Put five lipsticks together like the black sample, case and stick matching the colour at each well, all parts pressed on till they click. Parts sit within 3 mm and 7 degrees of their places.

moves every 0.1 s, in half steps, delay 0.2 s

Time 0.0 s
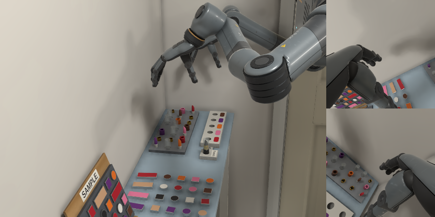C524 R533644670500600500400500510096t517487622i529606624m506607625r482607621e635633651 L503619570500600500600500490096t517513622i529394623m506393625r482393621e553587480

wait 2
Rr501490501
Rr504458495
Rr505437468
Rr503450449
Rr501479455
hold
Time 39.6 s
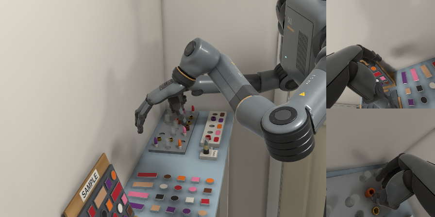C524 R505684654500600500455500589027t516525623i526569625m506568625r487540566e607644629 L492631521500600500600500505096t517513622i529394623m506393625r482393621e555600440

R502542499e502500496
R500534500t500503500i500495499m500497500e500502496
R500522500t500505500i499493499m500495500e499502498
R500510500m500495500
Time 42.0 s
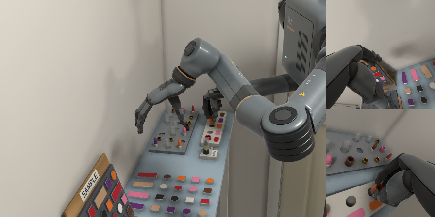C524 R538687642499600500456499590013t517532623i525561625m506561625r487542557e640634621 L492631521500600500600500505096t517513622i529394623m506393625r482393621e555600440

R500518500499500498500
R500518500
R498512501
R500510500
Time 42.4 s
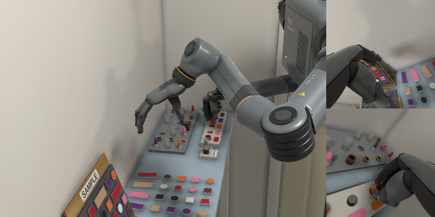C524 R538690642500600500455500590013t517532623i525561625m506561625r487542557e639635621 L492631521500600500600500505096t517513622i529394623m506393625r482393621e555600440

R500510500
hold
hold
hold
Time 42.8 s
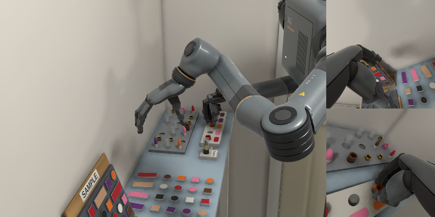C524 R538692642501600500456500590013t517532623i525561625m506561625r487542557e639635621 L492631521500600500600500505096t517513622i529394623m506393625r482393621e555600440

R500506500t500506498i500497499m500497499
R500510500t500501500i500499500m500499500
R500508500t500499500i500501500m500501500
R502506499t500499500i500502500m500502500
Rt500498500i500503500m500502500
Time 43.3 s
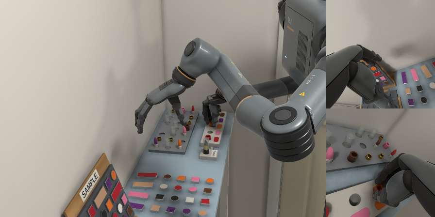C524 R538694642500600500455500590015t517531624i525562625m506561625r487542557e639635621 L492631521500600500600500505096t517513622i529394623m506393625r482393621e555600440

Rt500498500i500503500m500503500
Rt500494500i501507500m500506500r500499504
R499498503i501507500m500505500r500499505
R499482503i501506500r500499505
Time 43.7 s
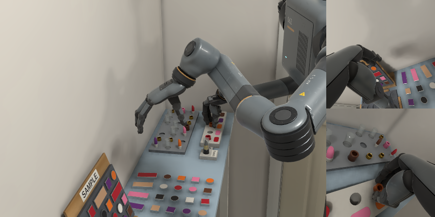C524 R538694642500600500455500590020t516528624i525564625m506565625r487542557e639635621 L492631521500600500600500505096t517513622i529394623m506393625r482393621e555600440

R496464500t500499500i500502500r500499505
R477462497t500501500i500499500r500499504
R454470497i500498500r500500503
R425480495e429534517
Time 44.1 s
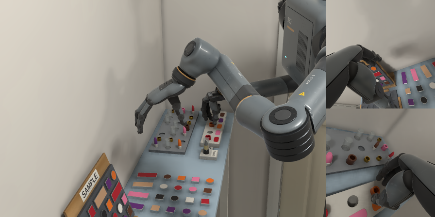C524 R537689642500600500456500590029t516524624i526571625m506569625r487540564e639635621 L492631521500600500600500505096t517513622i529394623m506393625r482393621e555600440

R405488496500498500500
R407492497r500500501
R428496496
R461496497
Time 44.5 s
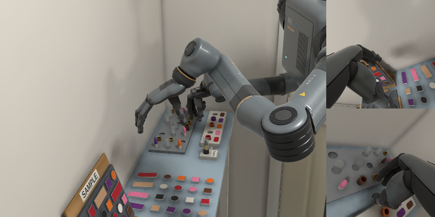C524 R520685640500600500455500589027t516525624i526569625m506569625r487540566e624642623 L492631521500600500600500505096t517513622i529394623m506393625r482393621e555600440

hold
R502498499
R502500499
R500504500
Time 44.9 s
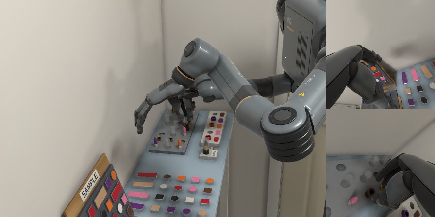C524 R513685640501600500455501589027t516525624i526569625m506569625r487540567e614645623 L492631520500600500600500505096t517513622i529394623m506393625r482393621e555600440

R498520501
R500534500
R502538499
R502534499t500503500i500498500m500496500e502498503
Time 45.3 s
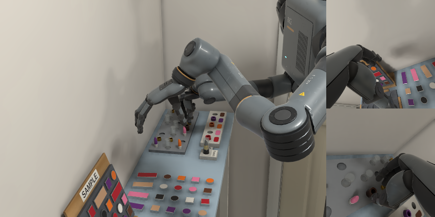C524 R513688640500600500455501589027t516525624i526569625m506569625r487540567e615645623 L492631521500600500600500505096t517513622i529394623m506393625r482393621e555600440

R500522500t500505500i500495500m500494500
R500510500t500505500m500494500
Rt500505500i500495500m500494500
Rt500505500i500495500m500494500
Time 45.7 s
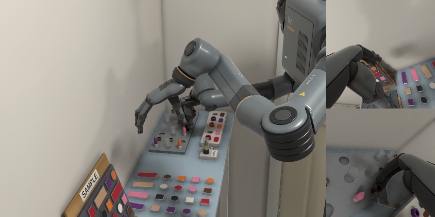C524 R513693640500600500455500589022t517527624i525567625m506565625r487540567e615644623 L492631521500600500600500505096t517513622i529394623m506393625r482393621e555600440

R500500500t500499500i500495500m500499499
Ri500497500
R500500500t501507498m500496498r500500499
R500488500t501513497i500498499m500494499r500500497
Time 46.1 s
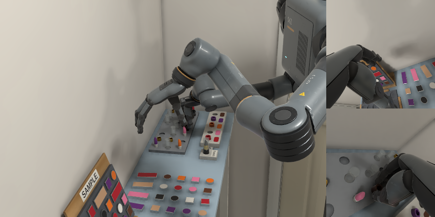C524 R513694640500600500455500589015t517530624i525561625m506561625r487540567e615644623 L492631521500600500600500505096t517513622i529394623m506393625r482393621e555600440

R508478505i500497499m500494499
R536476530i500496498m500494498r500500497
R567480558r500500497
R585484573r500500497
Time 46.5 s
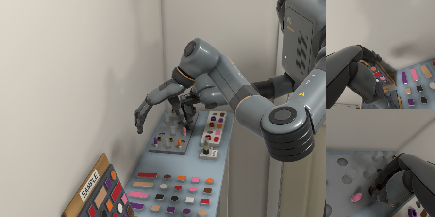C524 R514691641500600500455500589013t517532624i525562625m506561626r487540564e615644623 L492631521500600500600500505096t517513622i529394623m506393625r482393621e555600440

R587488576501502502500r500500497e582458517
R585492573t501511497i500495499m500493497r500500497e576454515
R580496569t501513496i500494498
R563498556m500492497r500501498
